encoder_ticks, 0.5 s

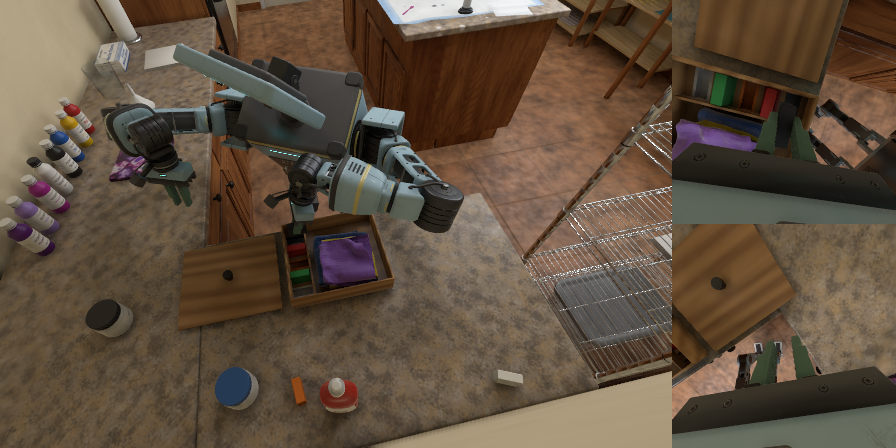R joints 143 49 -79 115 108 -105 60, 440 -221 1094, 16 0 -99, 16 -99 2, 22. L joints 138 39 -82 129 104 -83 34, 385 88 1022, 14 -23 -96, -84 -54 0, 19. Torso joints 360. Base. Camera 825 398 1763, -53 -23 -82, -32 95 -5
3679,2610,1150,3356,3272,852,2725,22,3618,2496,1114,3510,3232,1104,2437,19,360,0,0,2048

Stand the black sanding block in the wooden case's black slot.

3680,2609,1151,3356,3273,851,2725,22,3581,2475,1091,3549,3180,1136,2450,15,359,0,0,2048
